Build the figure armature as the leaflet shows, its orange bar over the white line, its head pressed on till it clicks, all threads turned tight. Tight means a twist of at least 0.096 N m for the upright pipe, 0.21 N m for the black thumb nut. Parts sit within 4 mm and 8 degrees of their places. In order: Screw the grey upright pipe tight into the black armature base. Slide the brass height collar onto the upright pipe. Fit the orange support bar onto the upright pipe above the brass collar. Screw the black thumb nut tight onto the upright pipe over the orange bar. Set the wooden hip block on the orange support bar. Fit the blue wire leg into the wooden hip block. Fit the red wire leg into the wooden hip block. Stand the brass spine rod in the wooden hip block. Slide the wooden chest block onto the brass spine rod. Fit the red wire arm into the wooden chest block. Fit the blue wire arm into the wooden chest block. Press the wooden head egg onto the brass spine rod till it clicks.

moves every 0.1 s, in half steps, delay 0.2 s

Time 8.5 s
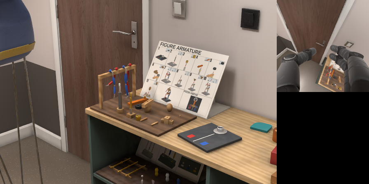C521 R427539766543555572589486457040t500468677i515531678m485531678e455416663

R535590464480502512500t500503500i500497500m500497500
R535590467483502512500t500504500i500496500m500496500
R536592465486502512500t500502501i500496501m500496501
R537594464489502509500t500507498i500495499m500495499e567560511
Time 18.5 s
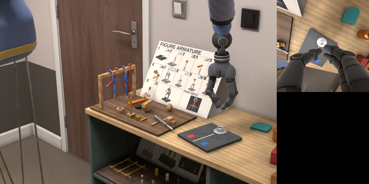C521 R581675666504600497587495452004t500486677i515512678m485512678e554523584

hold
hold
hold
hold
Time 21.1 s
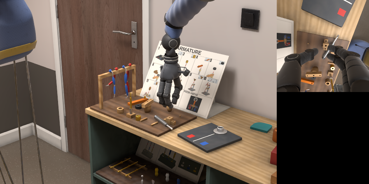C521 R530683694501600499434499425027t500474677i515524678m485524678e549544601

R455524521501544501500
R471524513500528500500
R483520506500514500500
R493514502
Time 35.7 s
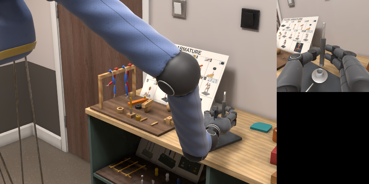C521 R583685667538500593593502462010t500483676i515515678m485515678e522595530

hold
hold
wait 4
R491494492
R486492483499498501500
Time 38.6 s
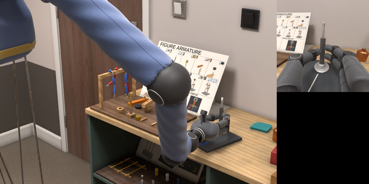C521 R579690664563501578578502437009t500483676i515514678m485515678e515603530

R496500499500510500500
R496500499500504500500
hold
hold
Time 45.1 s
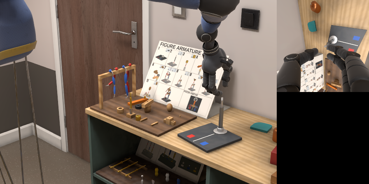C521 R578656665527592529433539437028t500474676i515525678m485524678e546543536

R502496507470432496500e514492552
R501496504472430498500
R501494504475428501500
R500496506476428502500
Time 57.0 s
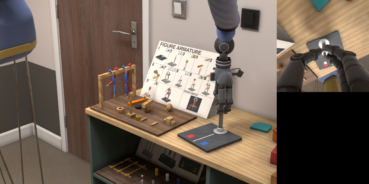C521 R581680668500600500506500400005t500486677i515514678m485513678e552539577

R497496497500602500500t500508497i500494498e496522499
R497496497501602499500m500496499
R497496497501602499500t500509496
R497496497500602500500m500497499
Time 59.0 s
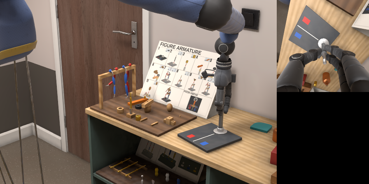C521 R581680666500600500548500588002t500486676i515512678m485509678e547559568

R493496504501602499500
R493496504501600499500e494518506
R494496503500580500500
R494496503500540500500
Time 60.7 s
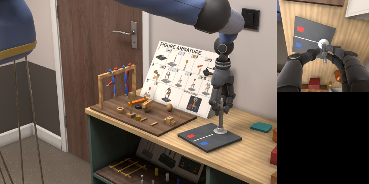C521 R580680666500600500562500579017t500480677i515519678m485520678e547561568

R501496499499400499500
R500496500499400499500m500499500e506482514
R500496500500400500500
R500496500500400500500
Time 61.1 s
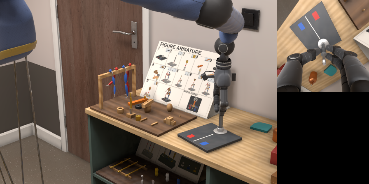C521 R581680666500600500485500599015t500480676i515518678m485519678e548557569

R500496500499400499500
R499494501499400499500
R499496501500400500500e506482517
R499496501500400500500
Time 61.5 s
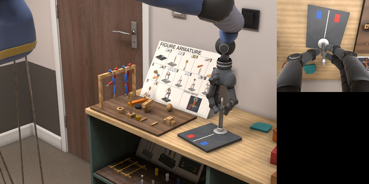C521 R581680666500600500429500571015t500480676i515518678m485518678e549554570

R499496501499400499500
R496496501499398499500
R497494503500396500500
R497496503500396500500
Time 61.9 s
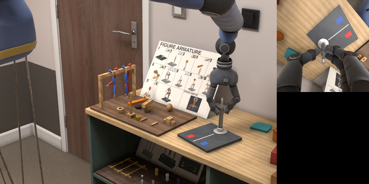C521 R581680667500600500400500506015t500480676i515518678m485518678e550550572

R496496501499396499500e505480518
R494496503499396499500
R494496503500396500500
R493496502500394500500
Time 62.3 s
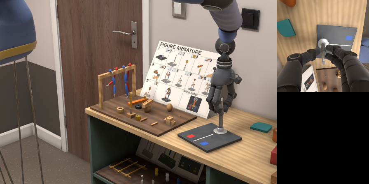C521 R581680667500600500424500435015t500480676i515518678m485518678e551546574

R494496500500394500500
R494496500499396499500e503480520
R494496500499396499500
R494496500500396500500
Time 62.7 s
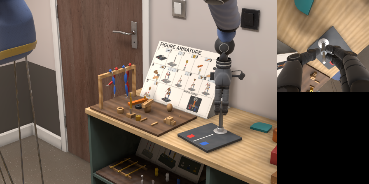C521 R581680667500600500490500401015t500480676i515518678m485518678e552542576

R494496497500396500500
R494496497500400500500
R496496499500430500500
hold
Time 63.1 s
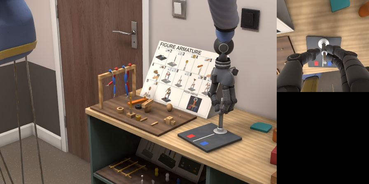C521 R580680668500600500561500421015t500480676i515518678m485518678e553537578

R499496499500494500500
Re500498511
hold
hold
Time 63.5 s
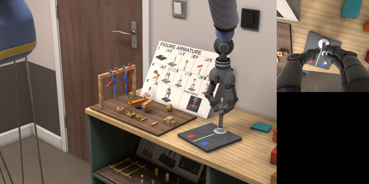C521 R580680667500600500577500436015t500480676i515518678m485518678e553535579

R496496499500502500500t500502500i500497500m500498500
R496496499500506500500t500504500i500494500m500495500
R497496500500528500500t500504500
R499496501501554499500t500504500i500499499m500495500
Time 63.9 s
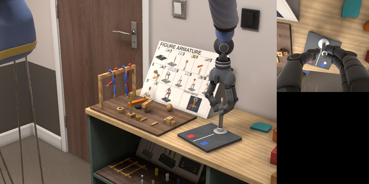C521 R580680667500600500576500435013t500481676i515517679m485517678e553534579

R499496501501580499500t500504500i500500499m500495500
R499496499500596500500t500504500m500499500
R499496499500602500500t500502499i500496499m500499499
R500498500500602500500t500504498i500493498m500497498
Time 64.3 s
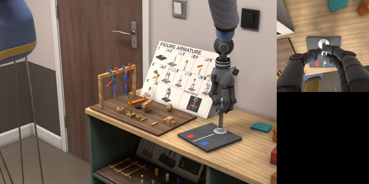C521 R580680668500600500541500409006t500485677i515515678m485512678e553537577

R499498499500602500500t500507496i500491497m500494497e496524501
R499496499500602500500t500508496
R500496497500602500500m500496499
R500496497501602499500t500509497m500499500
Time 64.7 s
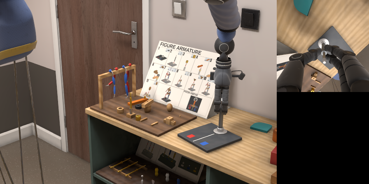C521 R581680668500600500461500408003t500485676i515513678m485509676e552543576

R499496496501602499500i500493498
R499496496501602501500e496520499
R499496496501602501500
R497498494500602500500
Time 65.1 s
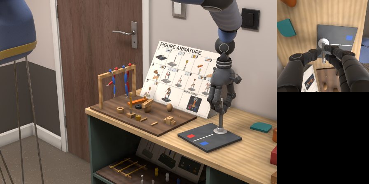C521 R581680667500600500413500451003t500485677i515512678m485509677e551547574

R494498494500600500500
R494498494500602500500
R494496494500602500500
R491498495500602500500e496518499
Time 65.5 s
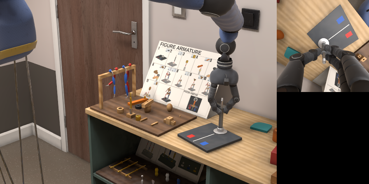C521 R582680667500600500402500522003t500485677i515512678m485509677e550550572

R491498495500600500500
R490496496501600501500
R490498496501602501500
R490498499500602500500
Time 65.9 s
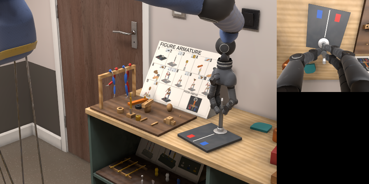C521 R582680666500600500443500582003t500485677i515512678m485509677e549554570

R490496499500602500500e494520506
R490498502501600501500e494518503
R490496502501600501500i500492497m500495498e494520503
R492496503500600500500e493522504
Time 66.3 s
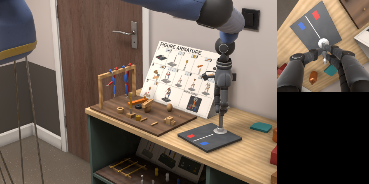C521 R581680666500600500513500599003t500486676i515512678m485511677e548558569

R492498503500602500500e493522504
R493496504500602500500e493520504
R494496503500600500500e492522503
R496498504501600499500
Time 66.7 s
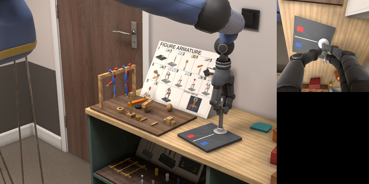C521 R580680666500600500576500565002t500487676i515512678m485511677e547561568

R494498503501578499500
R496496501500542500500
hold
hold
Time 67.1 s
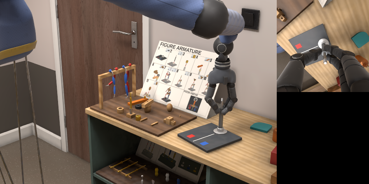C521 R580680667500600500600500509002t500487676i515512678m485511677e545565568

Rt500507497i500493498m500495499
Rt500506498i500495498m500496499
R497496500500498500500t500501499i500499499m500501500
R499496499500482500500t500496500i500504499m500506500
R499498499500454500500t500494500i500506500m500507501
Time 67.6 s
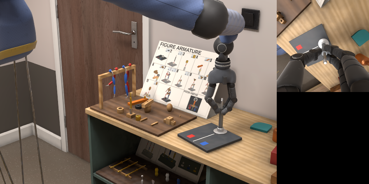C521 R580680667500600500600500507003t500486676i515512678m485511677e545565568

R499496499500428500500t500494500i500506500m500508501e504486504
R500496497500410500500m500506501
R500494497500402500500t500499500i500501500m500502500
R497496497500400500500
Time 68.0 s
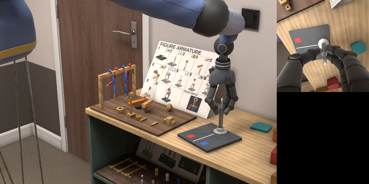C521 R580680666500600500586500551016t500480676i515518678m485519678e546563568

R499496499500400500500m500499500
R499496499500400500500m500499500e507482510
R500496500499400499500
R503494500499400499500
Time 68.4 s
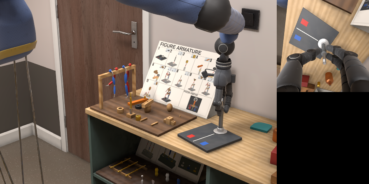C521 R580681666500600500538500592016t500480676i515518678m485519678e547561568

R500496500500402500500
R499496499500400500500
R500496500500400500500e504482513
R501496501499400499500
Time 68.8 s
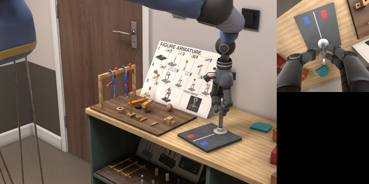C521 R581680666499600500468500595016t500480676i515518678m485518678e548557569

R499496501499400499500
R497496503499400499500
R499496501500400500500
R497496503500398500500e505482515
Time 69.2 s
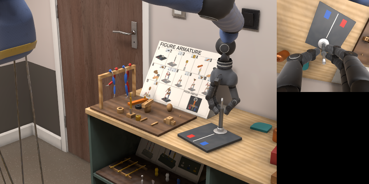C521 R581680666500600500409500541016t500480676i515518678m485518678e550552571

R496496501500396500500
R496496504499396499500
R496496501499396499500
R494494503500396500500
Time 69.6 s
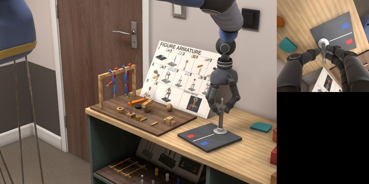C521 R581681667500600500405500468016t500480676i515518678m485518678e551548574

R496496501500396500500e505480515
R496496501500396500500
R494496500499396499500
R494496500499396499500
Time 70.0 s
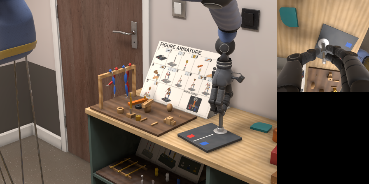C521 R581680668500600500453500412016t500480676i515518678m485518678e552543576

R494496500500396500500
R493496499500396500500e503478514
R494496497500394500500
R496496499500394500500
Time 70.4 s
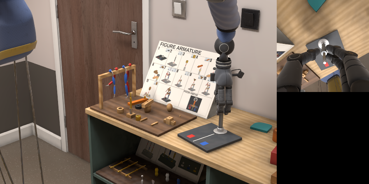C521 R581680668500600500517500401016t500480676i515518678m485518678e552540577

R496496499500412500500
R494496497500450500500
hold
hold
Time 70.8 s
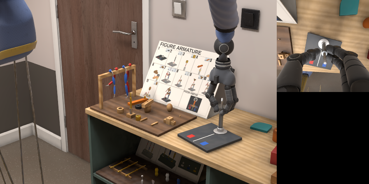C521 R580680667500600500575500434016t500480676i515518678m485518678e553536579

hold
Rt500504500i500495500m500495500
R497496500499506499500
R499496501500528500500t500504500i500495500m500495500
R499498501500554500500t500504500i500499500m500495500
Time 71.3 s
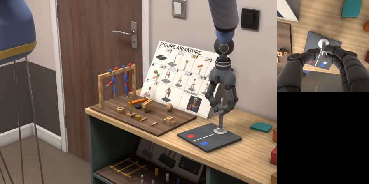C521 R580680667500600500577500436012t500482676i515516678m485516678e553535579

R500498500500580500500t500504501m500499500
R500496500500596500500t500503499i500497499m500497499e496522496
R500496500501602499500t500511495i500489496m500490496
R500496500501604499500t500519489i500483493m500483492
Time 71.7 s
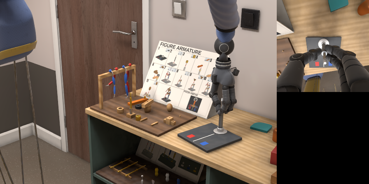C521 R581680668500600500533500406006t500485677i515514678m485514679e552539577

R499496499500604500500t500522488i500482492m500483492
R500496497500604500500t500522488i500482492m500483492
R500494497500604500500t500522489m500484493e496520499
R499494496500604500500
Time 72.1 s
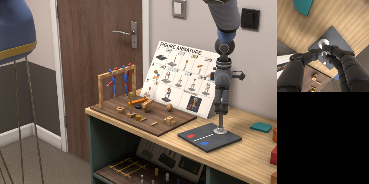C521 R581681668500600500468500405000t500487676i515511677m485509677e552542576

R497494497500606500500
R496494496501604499500
R496494496501604499500
R496494496501604501500e494522497
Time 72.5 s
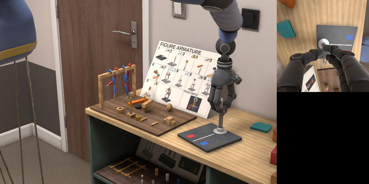C521 R582681667500600499411500453000t500487676i515510677m485509677e551547574

R496494496501604501500
R494494497500602500500
R493494496500602500500
R494494497500600500500e494518497
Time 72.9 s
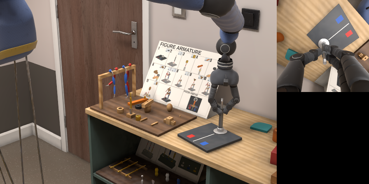C521 R582681667500600500404500527000t500487676i515510677m485509677e550551572

R493494499500600500500
R493494499500598500500
R493494499503598500500
R492494500501600499500e494516494
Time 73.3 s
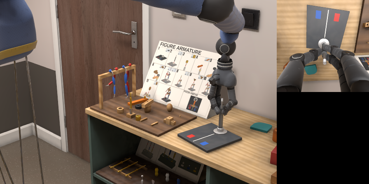C521 R581681666500600500453500589000t500487676i515510677m485509677e549556570

R492494500500600500500
R493494502501600501500
R493494502501574501500
R496494501500536500500
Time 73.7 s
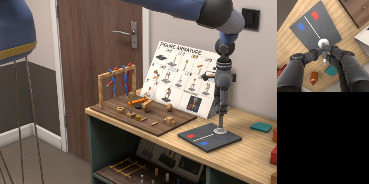C521 R581681666500600500515500599000t500487676i515510677m485509677e548558569

R496494501
hold
Rt500520490i500485493m500486493
R496494501501526499500t500522489i500484493m500485493
R494494503501564499500
